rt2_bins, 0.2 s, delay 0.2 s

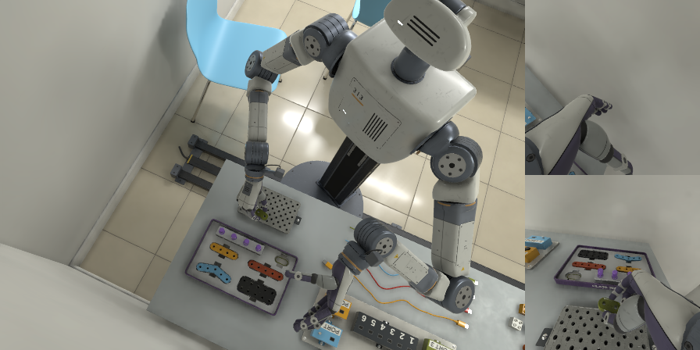R 414 -43 67, -11 49 -87, 98 21 -1, 11, tips 15 28 124, 15 64 125, 6 44 67, -10 41 60, -21 40 54. L 568 214 441, 83 -53 -19, -45 -82 35, 96, tips 15 12 123, 21 -106 124, 4 -106 125, -13 -107 122, -28 -104 102. Base. Camera 695 161 1312, -28 -23 -93, -76 65 7

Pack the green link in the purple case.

0 138 165 124 128 129 141 255 129 130 127 128 126 127 128 128 126 128 128 127 127 129 127 128 128 128 128 128 128 0 128 128 128 128 128 128 128 128 128 128 128 128 128 128 128 128 128 128
